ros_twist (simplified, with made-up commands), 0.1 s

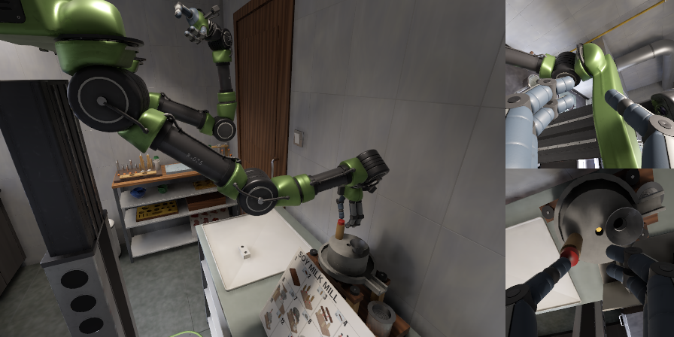R 722 -251 342, 0 0 -100, -20 -98 0, 40, tips 0 -30 147, 12 26 147, -12 26 146. L 279 44 959, -51 -84 -19, -55 14 82, 34, tips 0 26 145, 12 -25 147, -12 -25 147. Base. Camera 155 -781 805, 35 86 -36, 92 -38 -1

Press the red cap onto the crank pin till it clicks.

right_twist: {linear: {x: -0.001, y: 0.003, z: 0.031}, angular: {x: 0.00, y: 0.00, z: 0.00}}
right_gripper: {position: 0.037}
right_thumb: {thumb_x: 0.000, thumb_y: 0.000, thumb_z: 0.000}
right_index: {index_x: 0.000, index_y: 0.000, index_z: 0.000}
right_middle: {middle_x: 0.000, middle_y: 0.000, middle_z: 0.000}
left_twist: {linear: {x: 0.000, y: 0.000, z: 0.000}, angular: {x: 0.00, y: 0.00, z: 0.00}}
left_gripper: {position: 0.034}
left_thumb: {thumb_x: 0.000, thumb_y: 0.000, thumb_z: 0.000}
left_index: {index_x: 0.000, index_y: 0.000, index_z: 0.000}
left_middle: {middle_x: 0.000, middle_y: 0.000, middle_z: 0.000}
cmd_vel: {linear: {x: 0.000, y: 0.000}, angular: {z: 0.00}}
